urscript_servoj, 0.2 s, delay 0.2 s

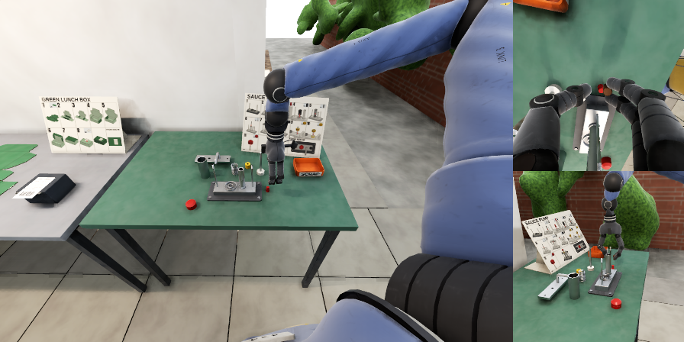R joints 124 47 -129 123 -68 14 -6, 626 -295 79, -4 0 -100, -97 25 4, 24, tips 0 -24 176, 15 23 178, -15 23 178. Torso joints 605. Camera 134 -36 607, 69 -26 -67, -36 -93 0
servoj([2.1602, 0.8278, -2.2584, 2.1481, -1.1846, 0.2363, -0.0999])
rq_move(214)
set_thumb([0.000, -0.024, 0.176])
set_index([0.015, 0.023, 0.178])
set_middle([-0.015, 0.023, 0.178])
set_torso([0.605])

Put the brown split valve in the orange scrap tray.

servoj([2.1504, 0.7783, -2.2547, 2.1644, -1.1571, 0.2376, -0.2447])
rq_move(215)
